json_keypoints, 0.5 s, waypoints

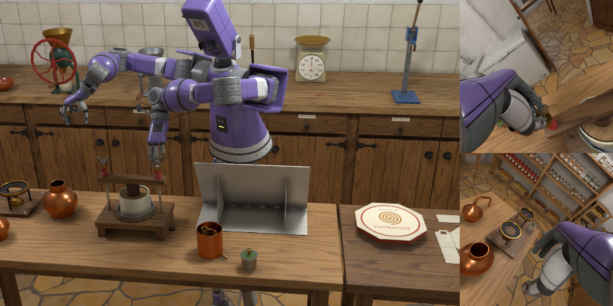R 433 -423 1163, -1 -2 -100, 56 -83 1, 54, tips 15 12 124, 24 81 126, 6 81 125, -10 40 66. L 437 4 1114, 0 0 -100, -83 -56 0, 11, tips 16 -31 124, 24 -56 125, 7 -58 125, -10 -44 56. Base. Camera 1653 1230 1959, -72 -54 -43, -59 81 -2
{"right": {"points": [433.6, -421.1, 1282.9, 411.9, -393.0, 1162.5, 453.4, -453.7, 1163.4], "thumb": [15.1, 12.4, 124.2], "index": [23.9, 80.8, 125.8], "middle": [6.3, 81.0, 125.4], "ring": [-10.2, 40.1, 66.0]}, "left": {"points": [436.9, 3.8, 1234.5, 424.5, -4.9, 1114.4, 450.4, 12.8, 1114.5], "thumb": [15.7, -30.6, 124.4], "index": [24.0, -55.8, 125.4], "middle": [6.6, -58.1, 125.2], "ring": [-10.0, -43.6, 55.6]}, "base": [0.0, 0.0, 0.000]}

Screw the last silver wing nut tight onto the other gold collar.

{"right": {"points": [433.4, -421.1, 1282.9, 411.7, -393.0, 1162.5, 453.2, -453.8, 1163.3], "thumb": [15.0, 12.4, 124.1], "index": [23.9, 81.0, 125.8], "middle": [6.3, 81.1, 125.4], "ring": [-10.2, 40.1, 66.1]}, "left": {"points": [436.4, 3.7, 1224.7, 427.2, 1.8, 1104.6, 447.3, 5.3, 1104.8], "thumb": [17.8, -56.0, 114.8], "index": [21.5, -44.5, 120.8], "middle": [5.4, -44.4, 118.0], "ring": [-10.0, -43.0, 55.8]}}
